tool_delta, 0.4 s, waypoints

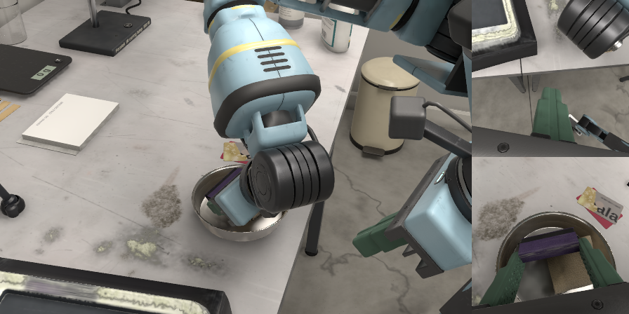R 0 506 554, -30 69 65, 71 -29 64, 65. L 129 360 323, -45 82 34, 60 0 80, 0. Camera 567, 0 63 78, 100 -1 0

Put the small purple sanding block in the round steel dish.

R499500501501506500494 L500500500
